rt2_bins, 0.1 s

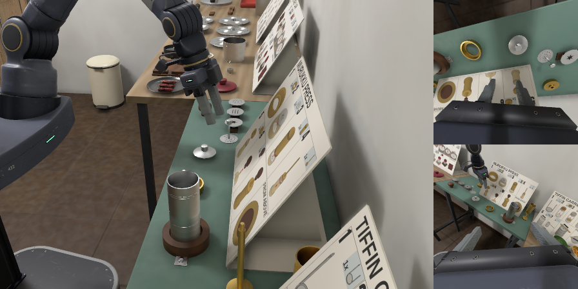R 316 -231 283, 78 45 -44, 62 -70 37, 110. L 588 152 141, 34 -4 -94, 9 100 -1, 44. Base. Camera 845 -669 567, -25 82 -51, 96 29 0

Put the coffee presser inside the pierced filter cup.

0 128 128 128 128 128 128 0 127 147 123 127 130 134 152 128 128 128
